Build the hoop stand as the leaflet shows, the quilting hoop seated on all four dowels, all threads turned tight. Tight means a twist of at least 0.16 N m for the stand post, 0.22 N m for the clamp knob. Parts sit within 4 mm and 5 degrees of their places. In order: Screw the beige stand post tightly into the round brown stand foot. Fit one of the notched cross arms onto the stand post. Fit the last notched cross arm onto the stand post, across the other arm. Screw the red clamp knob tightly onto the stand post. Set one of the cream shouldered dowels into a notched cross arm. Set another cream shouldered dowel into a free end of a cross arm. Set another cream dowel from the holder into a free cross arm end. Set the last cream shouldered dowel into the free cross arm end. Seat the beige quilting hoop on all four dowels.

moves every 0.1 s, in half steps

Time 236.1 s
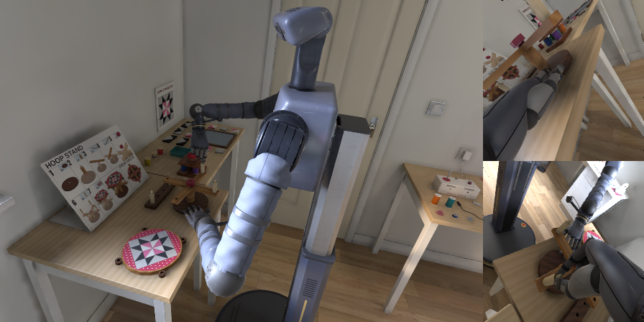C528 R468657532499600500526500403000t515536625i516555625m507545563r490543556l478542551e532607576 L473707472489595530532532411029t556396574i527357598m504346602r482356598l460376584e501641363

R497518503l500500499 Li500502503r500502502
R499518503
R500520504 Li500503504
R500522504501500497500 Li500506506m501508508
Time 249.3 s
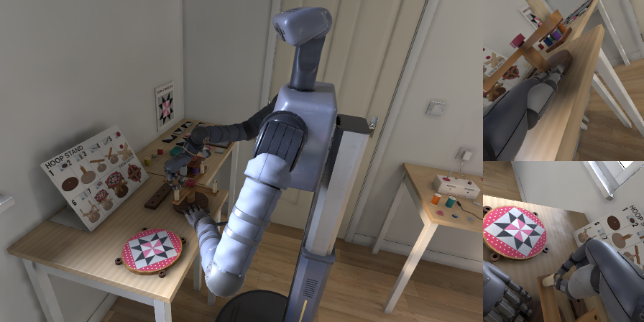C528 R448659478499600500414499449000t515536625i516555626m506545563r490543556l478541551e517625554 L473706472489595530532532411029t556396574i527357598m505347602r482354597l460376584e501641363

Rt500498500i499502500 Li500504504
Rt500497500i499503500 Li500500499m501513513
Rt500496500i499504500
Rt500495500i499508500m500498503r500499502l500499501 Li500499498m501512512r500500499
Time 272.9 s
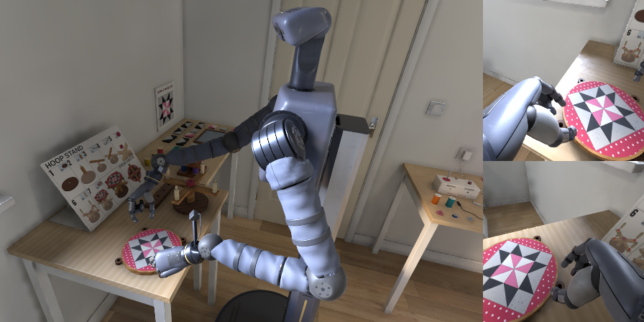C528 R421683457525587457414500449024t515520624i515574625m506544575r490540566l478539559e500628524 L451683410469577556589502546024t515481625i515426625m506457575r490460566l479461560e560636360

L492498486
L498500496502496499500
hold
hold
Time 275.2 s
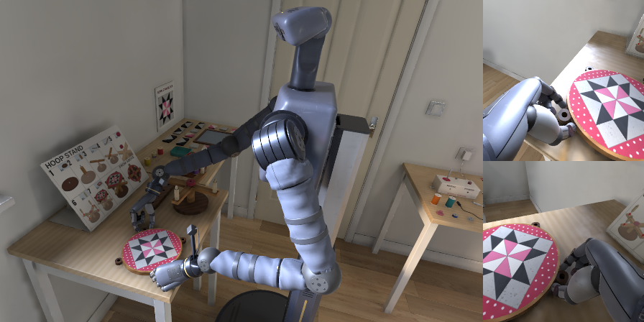C528 R421697457525587457414500449014t516526625i515567626m507544574r490540566l478539560e499630516 L450697408468576556586500550016t515475624i515430625m506457574r490460566l479461560e560639366

Rt499506500i500494500
Rt499506500i500494500 Lt499497500i500504500
Rt499507499i500500499 Lt499497500i500504500
Rt499504499i500497499 Lt499497500
Rt499508498i501493498m500500499r500500499l501500499 Lt499496500i500504500
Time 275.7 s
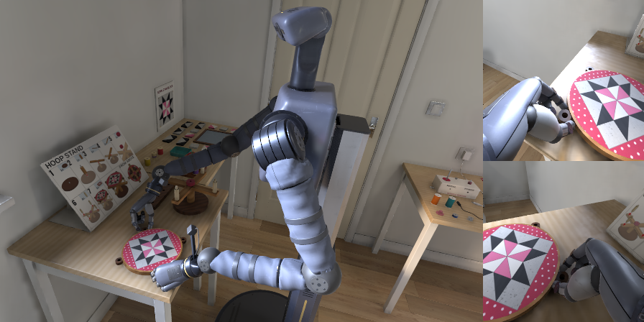C528 R421697457525587457414500449009t516530625i515564625m507544574r490540566l478539560e499630516 L450697408468576556586500550010t515471624i515435625m506457574r490460566l479461560e560639366

Rt500511497i502487497m500500497r500500497l501500497 Lt499496500i500504500
Rt500513496i502486496 Lt500498500i500499500
Rt500514496m500500497r500500497l501500497 Lt500496499i501504499
Ri502488497m500500497r500500497l501501497 Lt500492498i501508498m500500497r500500498l500500498
Rm500500497r500500497 Lt500489497i501512497r500500497l501500497
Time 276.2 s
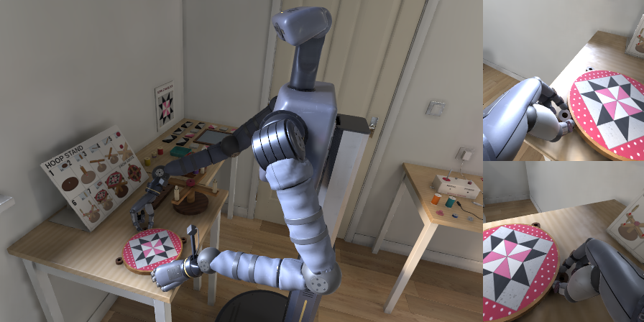C528 R421697457525587457414500449007t516530625i515561625m507544570r490540562l479539556e499630516 L450697408468576556586500550008t516469624i516436625m506456574r490460565l479461559e560639366

Rm500500497r500500497l500500498 Lm500500497r500500497
Rm500500497r500500497l500500498 Lt500492498i501507498m500500497r500500497l501499497
Lt500495499i501504499m500500497r500500497
Rm500500497r500501498l500501498 Lm500500497r500500497l500500498
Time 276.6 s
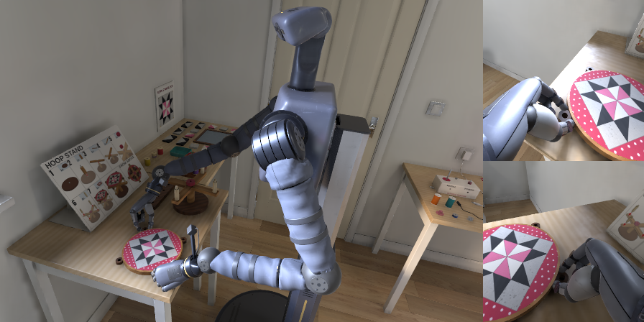C528 R421697457525587457414500449007t516530625i516561626m507544566r490540559l479540553e499630516 L450697408468576556586500550007t516469624i516436625m506456569r490460561l479460555e560639366

Lm500500497r500499498l500500498
hold
Rm500501498r499501498l500501499
L498502501
L497502499
Rt501514496r500502499l500501500 Li500505499
hold
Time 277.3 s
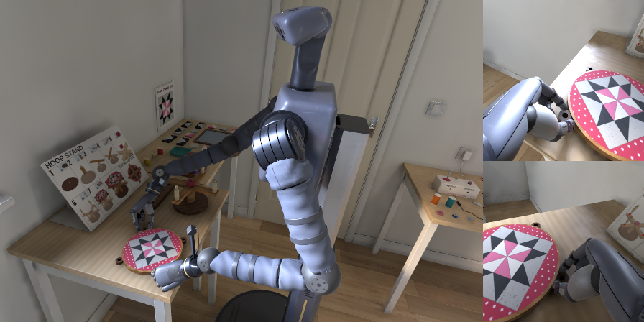C528 R421697457525587457414500449008t516530625i516561626m507545563r490543556l478542551e499630516 L450697408468576556586500550008t516469625i515437625m506456566r490459559l479460553e559639366

Lt499493498i500506498
Lt500492498i501507498m500499499r499499499l500499499
R500488500 L500490500t500490497i501509498m500499498r499499498
R500468500 L500470500t500489497m500499498l500499498
R502444506500506500500t501510497i501492497e511498550 L495444498498504501500t500491498m500500498r500499498
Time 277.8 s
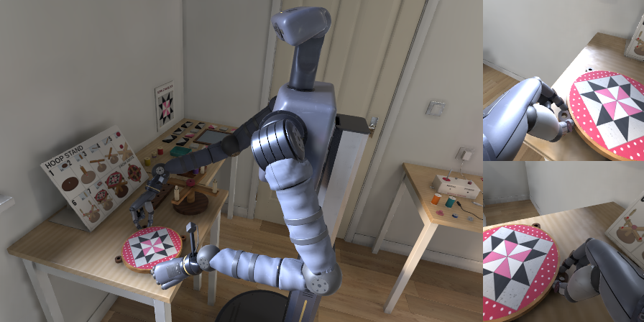C528 R421693457525587457414500450008t516531625i516561626m507545563r490543556l478542551e500630518 L450693408468576556586500550007t515468624i515437626m506455564r490458557l478459552e560639366

R512426512500512500500t500507498i500495498m500500501r500500501l501499501e519498568 L490426498498510501500t501495499i501505499
R518416516500516500500t501508498i501493498m500499502r500499502e525496572 L488416498500516500500t501494498i501507498m500501500r500499500
R520412515500516500500i501491498e524494566 L486414497500518500500t501492498i501508498
R519414514500518500500t501510497i501490497m499500500r499500500e520492557 L484414498500518500500t500491497i501509497m500499500
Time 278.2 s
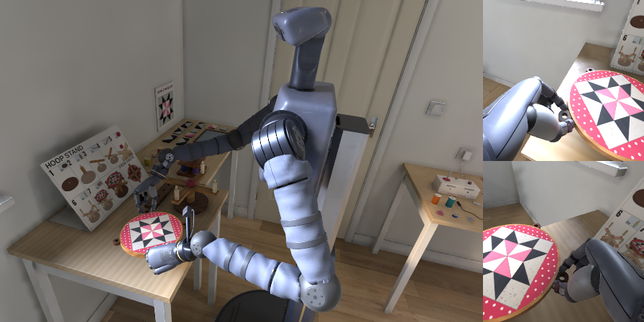C528 R424677460520587455409500458007t516531625i516562626m507544565r490542557l479541552e504629533 L448678408473577558591500542007t516469624i515437626m506456564r490457557l478459551e554634352

R519414514498518501500t501511497i501489496m500501499r500501499 L484414498500518500500t500490497i501510497m500499499r500500499
R520414515497518499500t501512497i502488496l500501499 L485414500502518499500t501489497i502511497e439452424
R521414519499518498500t502513496i502488496m500500499 L485414505502518499500e434448428
R527422532500520500500r500500499 L486422519500520500500
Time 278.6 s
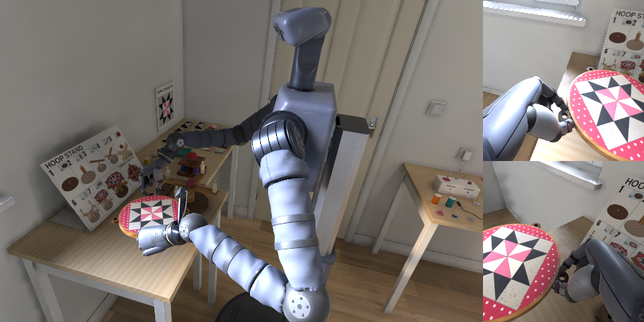C528 R429657463513587452404500473007t516531625i516561625m507545563r490543557l478542551e508627542 L444657409482577562596500528007t515468624i516437626m507455563r490457556l478459551e541625336

R536434552500522500500 L491436539500524500500
R545456568499522498500 L497456558500524500500
R546478580499522498500 L501476572500522500500
R547494584499520498500 L504490579501520502500
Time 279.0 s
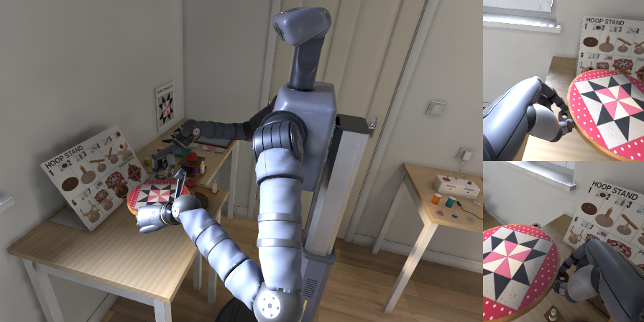C528 R438649478505587451401500489007t516531624i516561625m506545563r490543556l478542551e518626553 L444649422493577563599500511007t516468624i516437626m507455563r490457556l478459551e527622333

R546498585500520500500 L505498581501520502500
R545500583500520500500 L505500581500520500500
R547500582500518500500 L505500581500520500500
R547500582500518500500 L505500581502520499500
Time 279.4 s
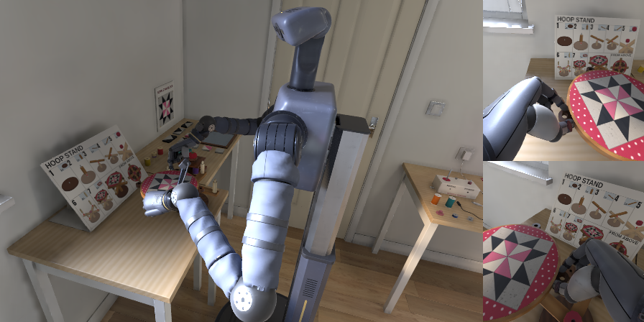C528 R447649496498587450400499503007t516531624i516561625m506545563r490543556l478542551e535624565 L445649439502577564600500497007t516468624i516437626m507455563r490457556l478459551e516631341

R547500582499520498500 L505500583502518499500
R546500580499520498500 L505498583500518500500
R545500579500518500500 L504500583500520500500
R545500579500518500500e575440542 L504500583500520500500
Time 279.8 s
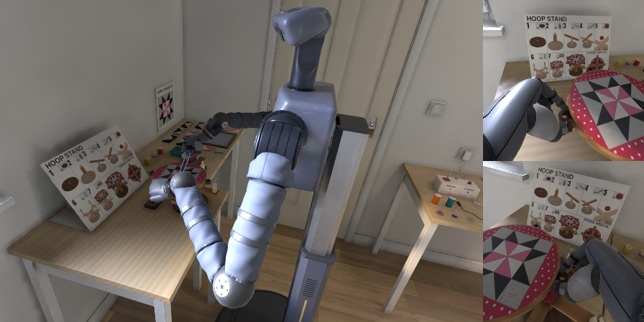C528 R457649513491587451402500517007t516531624i516561625m506545563r490543556l478542551e552616574 L447649457511577563598500482007t516468624i516437626m507455563r490457556l478459551e506638354

R545500579500520500500e574432540 L504500585500520500500
R545500579500520500500e569426533 L504500585500518500500
R545502574500520500500e563420529 L504500585500518500500
R535508561500516500500e546434519 L504506568500514500500
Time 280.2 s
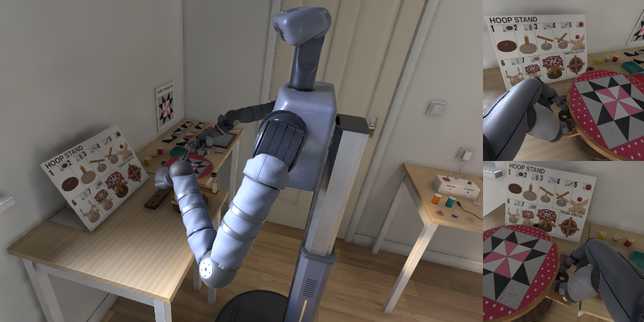C528 R466649529484587453405499532007t516531624i516561625m506545563r490543556l478542551e566600582 L448649475520577561595500469007t516468624i516437626m507455563r490457556l478459551e497642368

R521520534 L502522539500508500500
R508524514499504498500 L500526515
L498514501502500499500
hold
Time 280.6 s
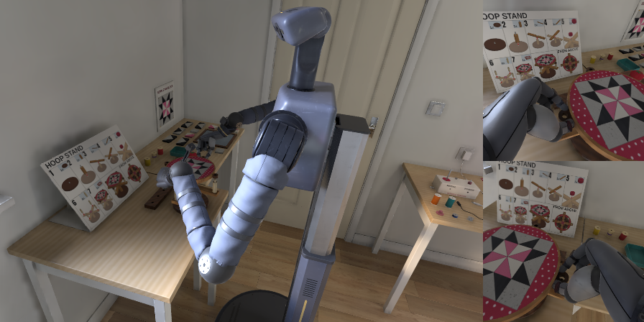C528 R468653532483586453406500534007t516531624i516561625m506545563r490543556l478542551e570597582 L448653478522577560594500466007t516468624i516437626m507455563r490457556l478459551e496643372

hold
hold
R499502503501500502500 L502502499501500502500
R496506502502500504500 L502504499502500504500
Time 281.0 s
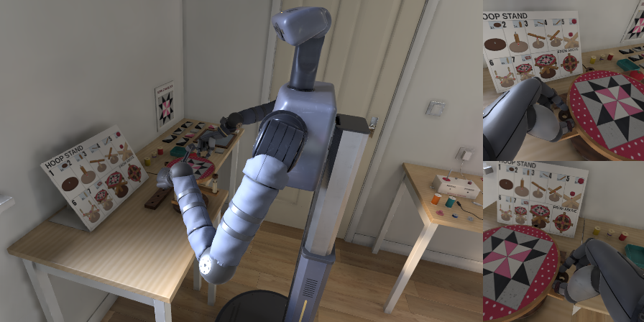C528 R468653532483587453406500534007t516531624i516561625m506545563r490543556l478542551e570597582 L449653478521577561594500466007t516468624i516437626m507455563r490457556l478459551e496643372

R498506501502500504500 L501506497
R500504500
R500504500 L499504498
R500506500 L500506500
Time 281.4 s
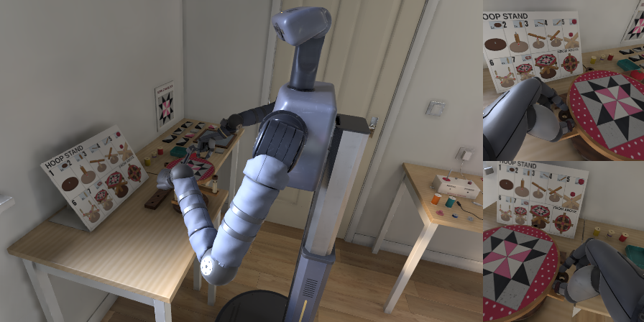C528 R467654532482587453406498534007t516531624i516561625m506545563r490543556l478542551e570598582 L449655478520577561594502467007t516468624i516437626m507455563r490457556l478459551e497643372

R500506500 L500506500
R501504502 L500504500
R500502500 Lt502489497i501511496r500499499
hold
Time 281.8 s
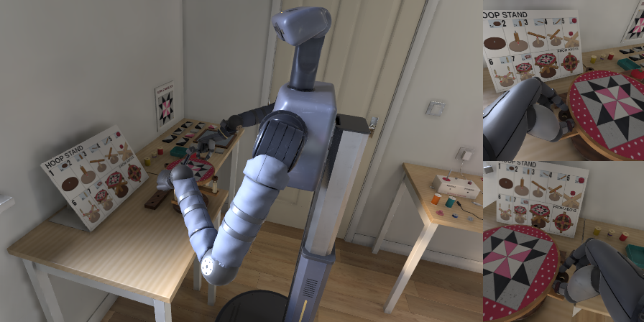C528 R467656532482587453406498534007t516531624i516561625m506545563r490543556l478542551e570599582 L449656478520577561594502466007t516468624i516437625m507455563r490457556l478459551e498643372

Rt503513497
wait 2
R501502502 L500502500
R500504500 L500506500
R500508500 L501508497
